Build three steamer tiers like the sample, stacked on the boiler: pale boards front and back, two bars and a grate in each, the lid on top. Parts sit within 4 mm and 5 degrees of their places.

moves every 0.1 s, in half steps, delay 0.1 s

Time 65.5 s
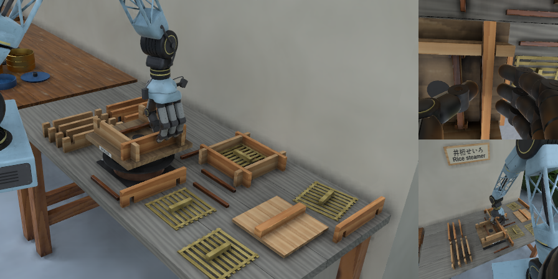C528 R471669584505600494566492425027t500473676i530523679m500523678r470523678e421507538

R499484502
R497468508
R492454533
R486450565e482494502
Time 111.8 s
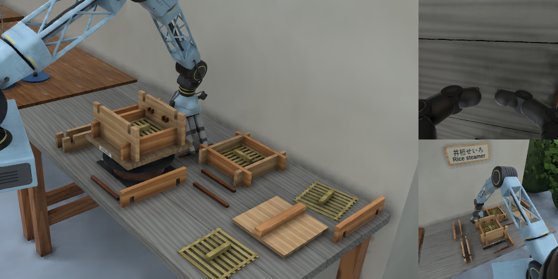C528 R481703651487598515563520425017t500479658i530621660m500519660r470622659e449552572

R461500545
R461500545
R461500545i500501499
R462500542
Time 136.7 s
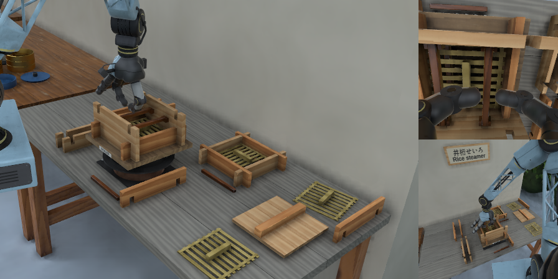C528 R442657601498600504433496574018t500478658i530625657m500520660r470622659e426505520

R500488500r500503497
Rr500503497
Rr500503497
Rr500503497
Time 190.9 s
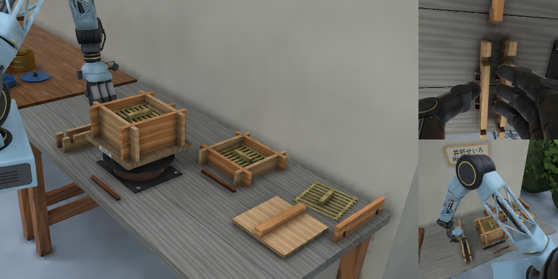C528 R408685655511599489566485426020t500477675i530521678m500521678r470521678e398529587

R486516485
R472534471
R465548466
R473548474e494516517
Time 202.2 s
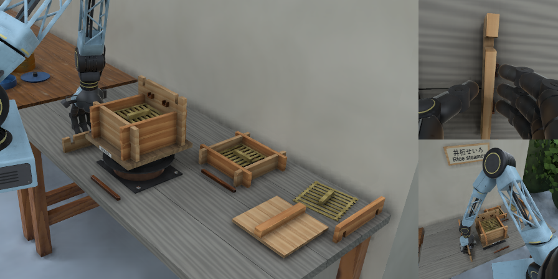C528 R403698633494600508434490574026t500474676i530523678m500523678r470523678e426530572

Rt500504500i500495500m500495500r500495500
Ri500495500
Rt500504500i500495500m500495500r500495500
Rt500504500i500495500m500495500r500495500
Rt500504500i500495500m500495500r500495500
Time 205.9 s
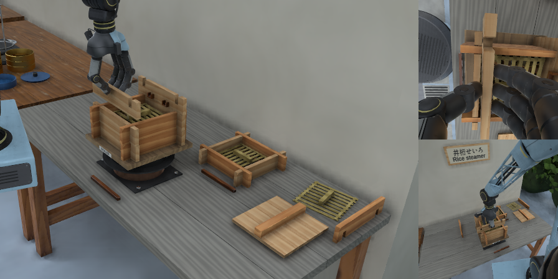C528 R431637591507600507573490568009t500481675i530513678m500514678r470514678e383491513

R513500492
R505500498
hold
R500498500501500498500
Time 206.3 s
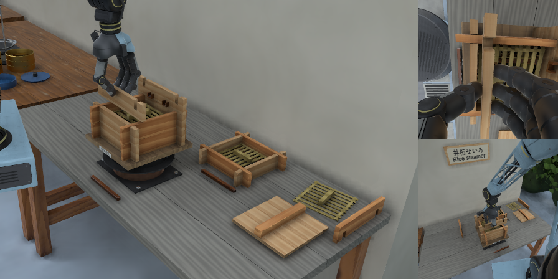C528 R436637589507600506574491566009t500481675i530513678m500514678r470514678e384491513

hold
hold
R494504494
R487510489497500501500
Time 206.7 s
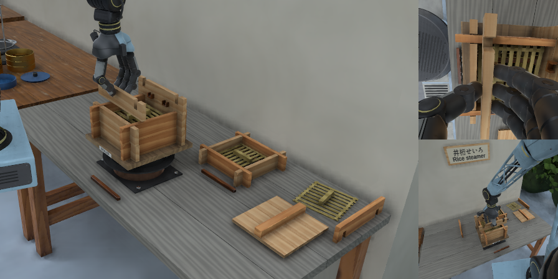C528 R436637589508599507574490566009t500481675i530513678m500514678r470514678e384491513

R481514483
R481516483497500501500
R486516486
R494514494
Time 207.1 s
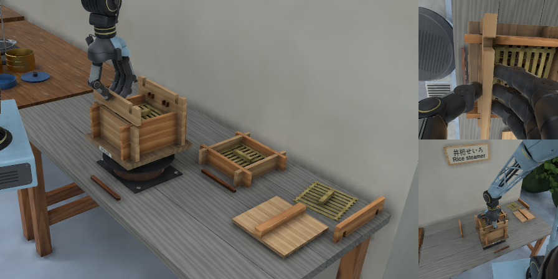C528 R432640585507600505574491566009t500481675i530513678m500513678r470514678e383491513

R500510500
R500506500
hold
hold
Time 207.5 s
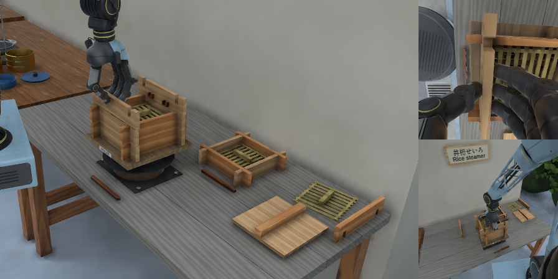C528 R432642585507600505574492566009t500481675i530513678m500514678r470514678e384491514

R500500500
hold
Ri500495498r500494498
Rt500501501i500506502m500505502r500508503
Rt500474509i500537507m500524506r500540507
Rt500446507i500584496m500556505r500587494
Rt500436502i500591485m500558502r500589484
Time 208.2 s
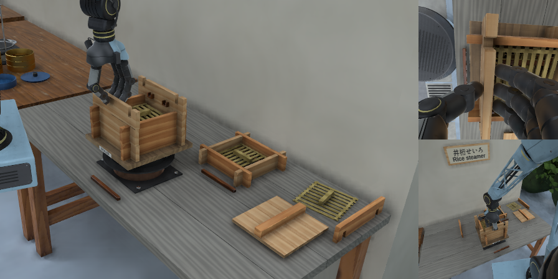C528 R432642585507600505574492566018t500478678i530522681m500520680r470524682e384491514

Rt500448495i500577471m500545497r500571474
Rt500467492m500531493
Ri500517488r500518487
Rt500491496i500506495
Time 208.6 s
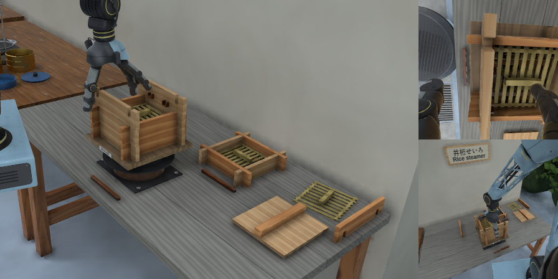C528 R432642585507600505574492566141t500416680i530619662m500580682r470617663e384491514

R503498499t500498498m500502499
R512486496499500502500t500503498m500496499
R529470491t500507499m500492500r500501499
R565440478497500503500t500509499m500490499
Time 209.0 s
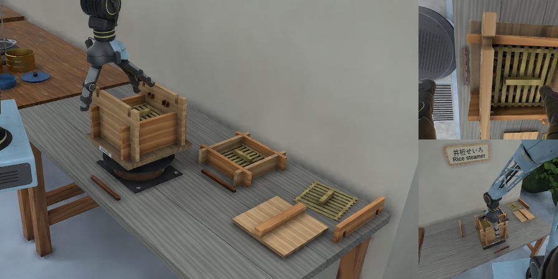C528 R433642585506600505574492566152t500410677i530622659m500588679r470624658e384491513

R599420467494500506500t500510499m500490499
R623432459493500508500t500509500m500489500
R633462454493500508500t500508500m500490500
R637496453493498508500t500507500m500489500
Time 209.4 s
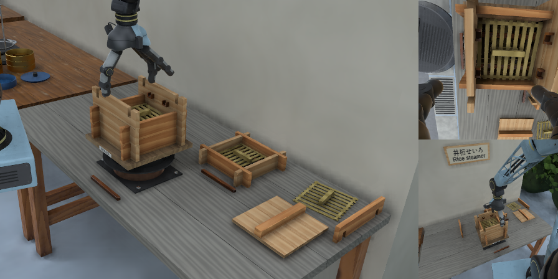C528 R450628579503600502575497567130t500421676i530622660m500575678r470625657e384491511

R636520452491498507500t500506500m500489500e618528503
R628552456492500506500t500507500m500488500
R621576458494500506500t500507499m500488500
R604596465494500504500t500508499m500488500
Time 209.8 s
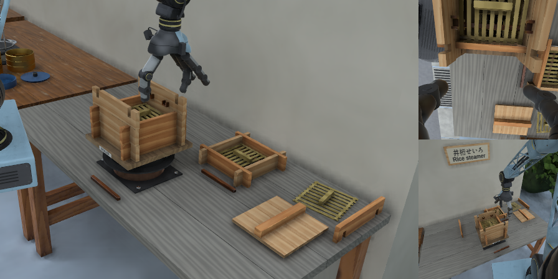C528 R477631569496600497574505567109t500429676i530622660m500562678r470625657e406496511

R587606469495500502500t500508500m500488500
R555612481t500509500m500488494
R524614492t500509500m500488489
R505614498499500497500t500510500m500489485
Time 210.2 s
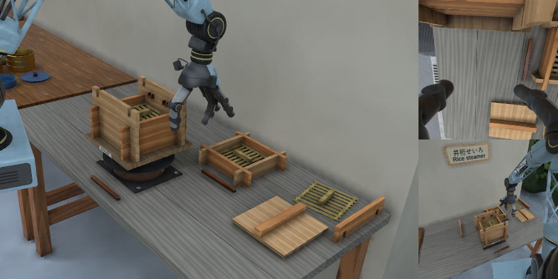C528 R494649563492600494574510567089t500436676i530622660m500549678r470625657e431507514

R497612501t500510500m500490487
R497612501t500510498m500491492
R496612501t500510494m500490497
R496608499t500511489m500490499e558556527
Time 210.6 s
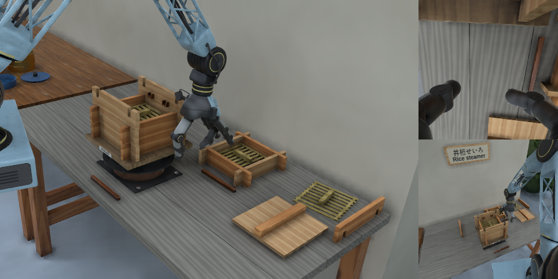C528 R496675562492599493574510567061t500448676i530622660m500532661r470625657e444517520

R497604501t500511485m500489500e555556526
R498578499t500510487m500495500
R497548501t500510492m500495500
R499520502t500508497m500498500
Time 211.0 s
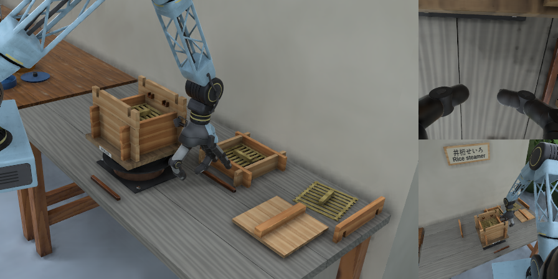C528 R496695562492599493574510567035t500463661i530622660m500521660r470625657e456529525

Rt500507500
Rt500505500
Rt500506500
Rt500505500
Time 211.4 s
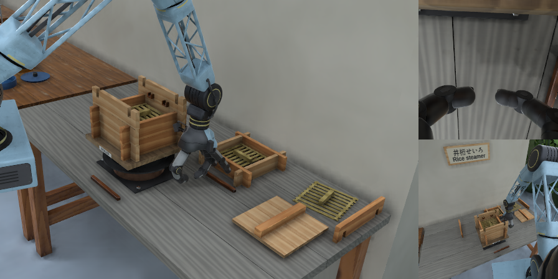C528 R496698562493600493574510567025t500471658i530622660m500519660r470625657e457530526

Rt500505500
Rt500501500
R503504497497500501500t500501499i500502498m500496499r500498501
R508508494494500506500t500502500i500503497m500499500r500501500
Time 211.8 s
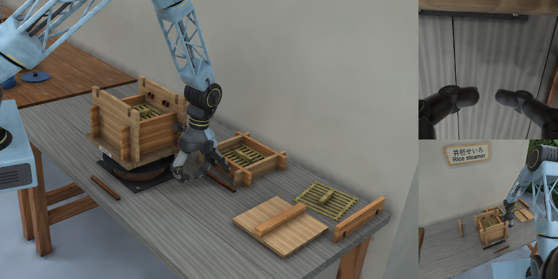C528 R496698562493600493574509567020t500476658i530622660m500519660r470625657e457530526

R518514491490500511500t500501499m500499499r500501500
R524518487489500513500t500502500i500505496m500502500
R519522488490500511500t500502500
R508520494
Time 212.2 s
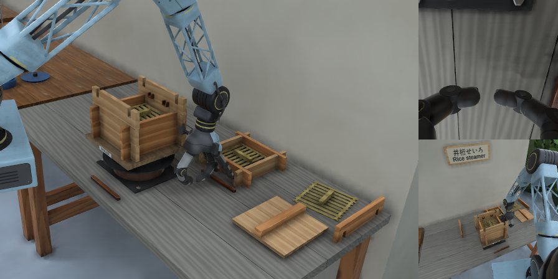C528 R498700561488599488573517566017t500477658i530621660m500518659r470626656e461535527

R502514501i500501499
R500510500
R497506497r500499501
R492502493
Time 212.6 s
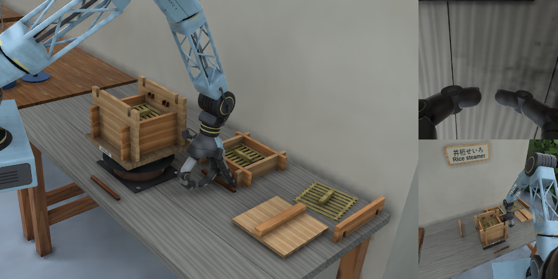C528 R500703560484598485572522565017t500479658i530625657m500519660r470624658e464539529

R485498488r500501498
R481498483
R473500475
R468500470r500505496
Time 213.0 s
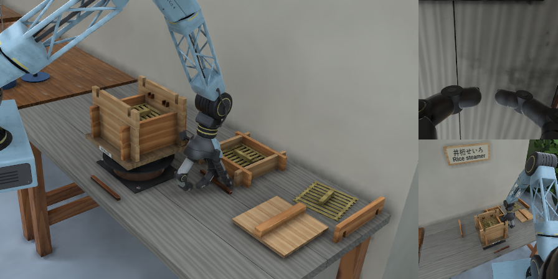C528 R497704558485598485572521566017t500479658i530625657m500519660r470621660e463538528

R461498465r500505496
R460498463
R458500462
R460500463
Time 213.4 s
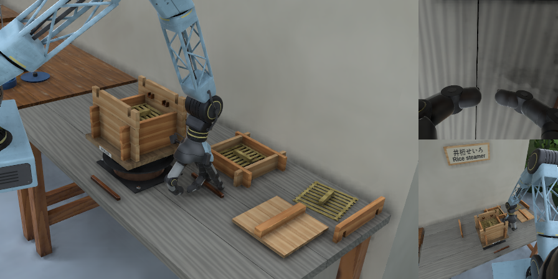C528 R490703551485598485573521565017t500479658i530625657m500519660r470624658e460534526

R461500465
R463500466
R466500469
R471498473
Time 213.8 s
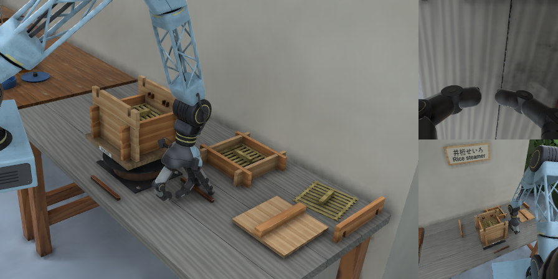C528 R482704544485598485572521566017t500479658i530625657m500519660r470625657e457530524

R478498479
R486500486
R492494493
R496486499
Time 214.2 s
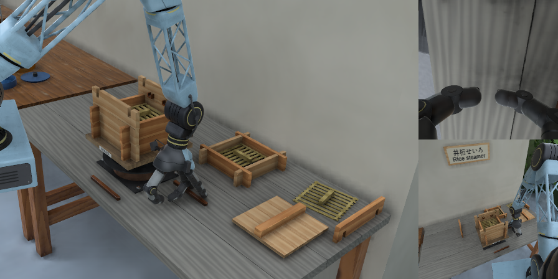C528 R477703539485598485572521566017t500479658i530625657m500519660r470625657e456528522

R498472499
R500462500
R500468500
R502484501
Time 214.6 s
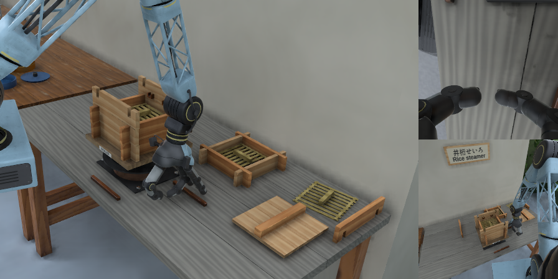C528 R476700539485598485572521566017t500479658i530625657m500519660r470625657e453525521

hold
hold
R506500506503500499500e503502491
R518500515506500496500e503502491
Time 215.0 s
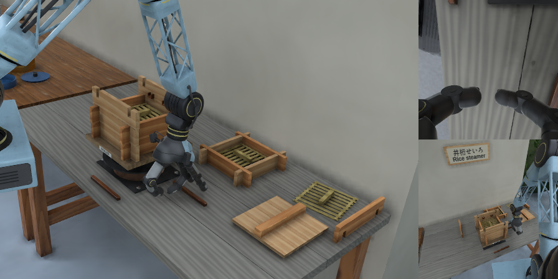C528 R477697539484598485572521565017t500479658i530625657m500519660r470625657e451523520

R545500535510500489500e506504496
R569500552515500482500
R582502563518500479500
R578506561517500481500
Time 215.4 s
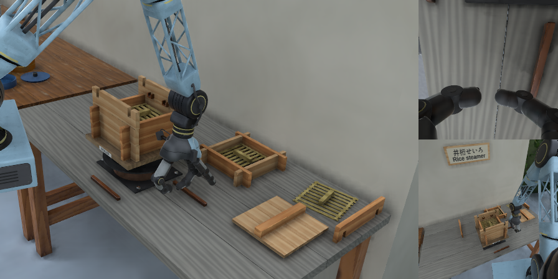C528 R485697546491599492574512567017t500479658i530625657m500519660r470625657e452524519

R558512546514500484500
R533518527510500491500
R514514509
hold
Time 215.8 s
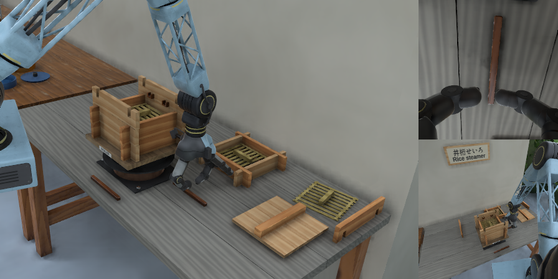C528 R497699555501600501574498567017t500479658i530625657m500519660r470625657e456528521

R500500500501500498500
hold
R500502500
R502514501500502500500
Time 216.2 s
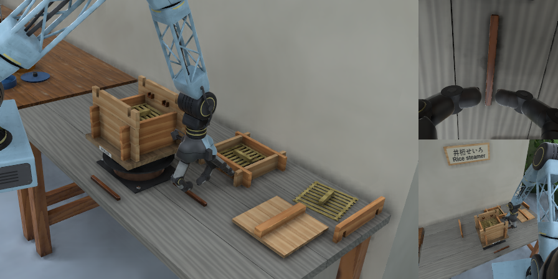C528 R498700556502600502574497567017t500479658i530625657m500519660r470625657e456528521

R504528501
R504540501501502498500
R504542501501502498500
R502534501
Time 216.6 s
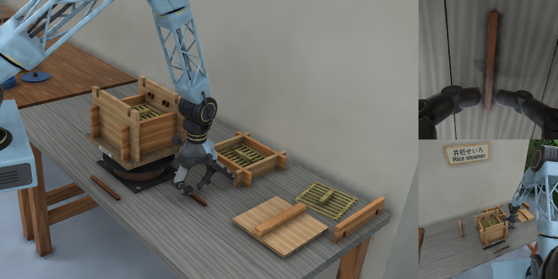C528 R498704556502600502575497567017t500479658i530625657m500519660r470625657e459531523

R500526500
R500512500
hold
hold
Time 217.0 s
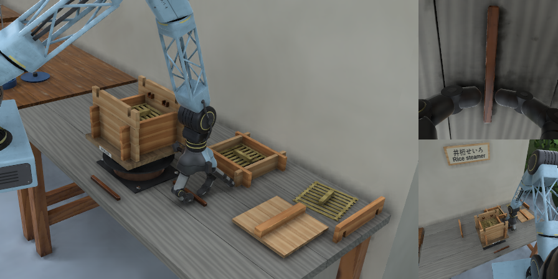C528 R499710556503600502575497566017t500479658i530625657m500519660r470625657e461535526

hold
Rt500502500m500499500
Rt500505500m500496500
R500500500
Rt500504500m500496500
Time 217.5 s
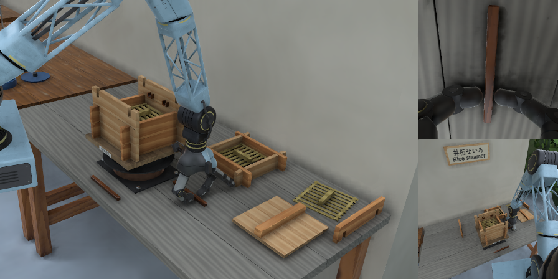C528 R499710556503600502575497566013t500481658i530625657m500517660r470625657e461535526

Rt500504500m500495500
hold
Rt500499500m500499500
Rt500500499i500497503m500497498r500498502
R500498500t500501498i500493506m500496497r500494505
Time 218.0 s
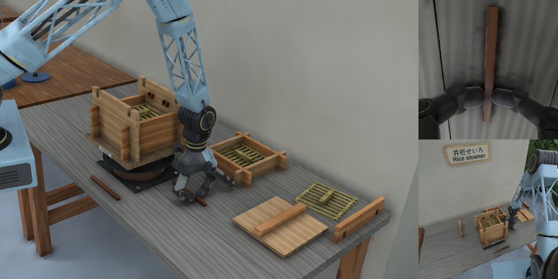C528 R499710556503600502575497566007t500484658i530625657m500514660r470625657e461535526

R500486500t500503498i500493506m500495497r500492506
R500468500i500493506m500496499r500492506
R500436500i500492506r500492506
R502406501t500503499i500492506m500496499r500492505
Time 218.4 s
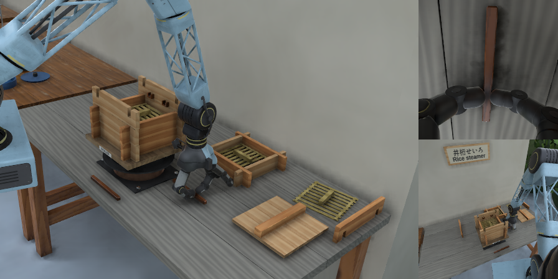C528 R499707556503600502575497566005t500484657i530618663m500512659r470617663e460533525

R500388500t500504499r500492505
R500386500i500493504m500495498r500492505
R500386500i500494504r500492505
R500386500t500504498i500494504r500492505
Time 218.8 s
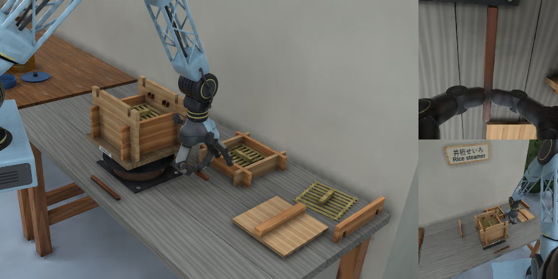C528 R499684556504600502575496566004t500485658i530608670m500513660r470607670e448520517

R500386500i500494504r500492504e436448460
R499386502499502502500i500497502m500494497r500492504
R494386506499508502500
R480386514499518502500
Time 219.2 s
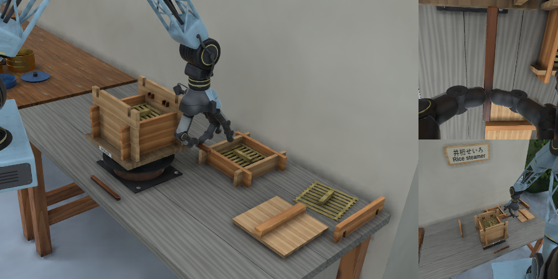C528 R499660556504600502576496565004t500485658i530603673m500513660r470597675e434508510

R458388528500542500500
R437392539500562500500
R425414545499572502500
R425438545499572502500
